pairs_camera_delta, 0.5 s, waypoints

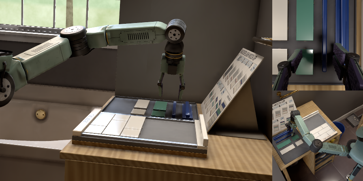R 130 7 1419, -3 86 51, 99 9 -10, 61. Base. Camera 360, 7 -98 -19

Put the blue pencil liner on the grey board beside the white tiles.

position x=+26 y=+0 z=+61 rotation rx=+0.4 ry=+0.2 rz=-0.3 | base forward=+0 left=+0 turn_left=+0.0
